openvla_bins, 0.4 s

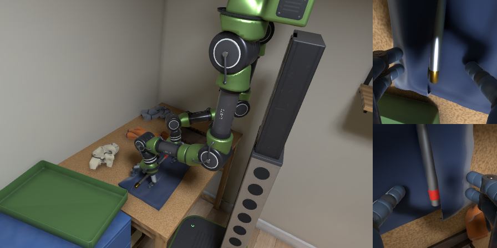R -118 177 1396, -46 63 63, -74 -66 12, 78, tips 0 -48 146, 12 47 147, -12 47 147. L -218 273 1228, -41 67 62, 77 62 -16, 78, tips 0 48 145, 12 -47 146, -12 -47 147. Base. Camera 939, 13 -84 -52

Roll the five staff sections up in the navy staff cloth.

134 128 124 121 133 118 158 128 128 128 128 128 128 128 128 128 135 129 124 120 134 116 158 128 128 128 128 128 128 128 128 128 128 128 128
